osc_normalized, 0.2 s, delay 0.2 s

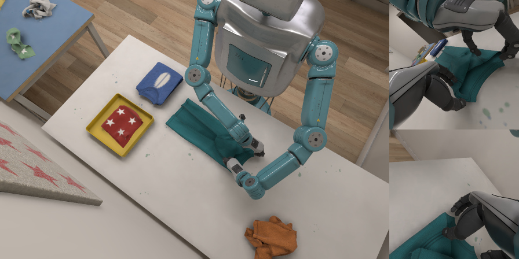R 388 202 35, 2 -10 -99, -18 98 -11, 46, tips 15 16 124, 22 77 125, 4 77 125. L 514 179 35, -4 -10 -99, 36 93 -10, 47, tips 15 -16 124, 21 -78 125, 4 -78 126. Base. Camera 775 211 1196, -26 -23 -94, -57 82 -5

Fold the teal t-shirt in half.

[-0.003, 0.002, -0.021, 0.000, 0.000, -0.006, 0.04, 0.000, 0.000, 0.000, 0.000, 0.000, 0.000, 0.000, 0.000, 0.000, 0.003, -0.003, -0.025, 0.000, 0.000, 0.000, -0.01, 0.000, 0.000, 0.000, 0.000, 0.000, 0.000, 0.000, 0.000, 0.000, 0.000, 0.000, 0.000]
